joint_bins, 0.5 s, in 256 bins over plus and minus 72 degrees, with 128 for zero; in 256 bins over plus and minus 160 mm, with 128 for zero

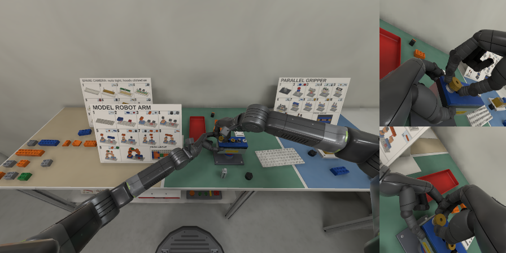R joints 77 50 -86 112 56 -58 41, 477 -146 991, 0 0 -100, 88 47 0, 17, tips 13 29 124, 24 59 126, 7 61 125, -10 40 63, -21 39 57. L joints 31 14 -58 86 26 -12 90, 477 -148 953, 0 -98 -21, -100 0 0, 53, tips 15 -12 124, 24 -80 125, 6 -80 126, -10 -42 56, -22 -42 51. Torso joints 375. Base. Head 0 45. Camera 74 -2 1470, 71 0 -71, 0 -100 0

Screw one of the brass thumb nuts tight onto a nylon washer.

125 108 131 129 107 72 204 5 127 118 131 130 133 130 128 131 129 128 128 127 128 128 127 128 128 128 128 128 128 128 101 128 128 128 128 128 128 128 128 128 128 128 128 128 128 128 128 128 128 128 128 128
